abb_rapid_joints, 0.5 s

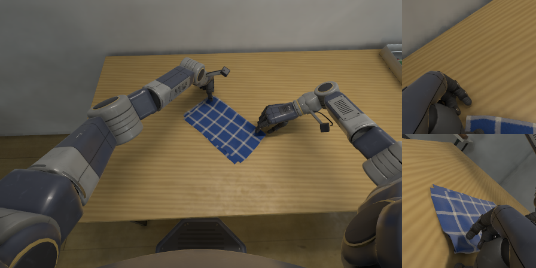R joints 48 57 -84 41 116 -85 -113, 489 -244 823, -3 28 -96, -10 95 29, 25, tips 15 19 124, 15 74 126, 7 44 74, -10 40 66, -21 39 59. L joints -9 63 -67 22 57 -39 29, 674 -48 823, -12 -23 -97, -99 13 10, 25, tips 15 -19 124, 15 -74 125, 6 -44 74, -10 -40 66, -21 -39 59. Torso joints 635. Base. Head 0 60. Camera 101 -2 1479, 49 0 -87, 0 -100 0
T_ROB_R: MoveAbsJ [47.5,57.0,-84.1,40.8,115.9,-85.1,-112.5], vmax, fine, tool0;
T_ROB_R: g_MoveTo 25.2;
T_ROB_R: Set_thumb [15.2,18.7,124.2];
T_ROB_R: Set_index [15.3,74.2,125.6];
T_ROB_R: Set_middle [6.5,43.7,73.8];
T_ROB_R: Set_ring [-9.9,40.1,65.9];
T_ROB_R: Set_little [-21.0,39.4,59.1];
T_ROB_L: MoveAbsJ [-8.6,62.8,-67.4,22.2,57.1,-38.7,29.0], vmax, fine, tool0;
T_ROB_L: g_MoveTo 25.1;
T_ROB_L: Set_thumb [15.2,-18.9,124.5];
T_ROB_L: Set_index [15.0,-74.4,125.3];
T_ROB_L: Set_middle [6.4,-43.5,73.9];
T_ROB_L: Set_ring [-9.8,-40.0,65.9];
T_ROB_L: Set_little [-21.3,-39.2,59.4];
Set_torso [634.7];
Set_base [0.0,0.0,0.0];
Set_head [0.0,60.2];

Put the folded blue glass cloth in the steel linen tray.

T_ROB_R: MoveAbsJ [47.5,57.1,-84.1,40.7,115.8,-85.2,-112.5], vmax, fine, tool0;
T_ROB_R: g_MoveTo 24.3;
T_ROB_R: Set_thumb [15.2,19.2,124.2];
T_ROB_R: Set_index [14.8,74.8,125.1];
T_ROB_R: Set_middle [6.5,43.7,74.0];
T_ROB_R: Set_ring [-10.0,40.0,65.9];
T_ROB_R: Set_little [-21.4,39.6,58.6];
T_ROB_L: MoveAbsJ [-8.6,62.7,-67.6,22.3,56.7,-38.4,29.3], vmax, fine, tool0;
T_ROB_L: g_MoveTo 25.0;
T_ROB_L: Set_thumb [15.2,-19.0,124.5];
T_ROB_L: Set_index [15.1,-74.9,125.6];
T_ROB_L: Set_middle [6.4,-43.7,73.3];
T_ROB_L: Set_little [-21.1,-39.2,59.4];
Set_base [0.1,-0.3,0.0];
Set_head [-0.1,60.2];
